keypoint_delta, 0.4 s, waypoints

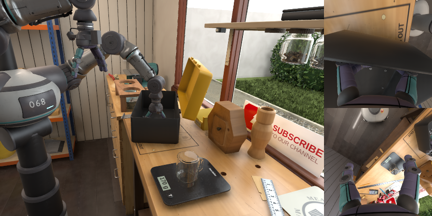R -183 104 511, 0 100 0, 46 0 89, 83, tips 0 -50 96, 8 49 97, -8 49 97. L -17 372 756, -1 100 0, -100 -1 -9, 13, tips 0 12 84, 8 -12 85, -8 -12 84. Camera 462, 1 37 93, 100 -3 0

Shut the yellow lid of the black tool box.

R499500500 L500470512501500501501500501t500500500i500501500
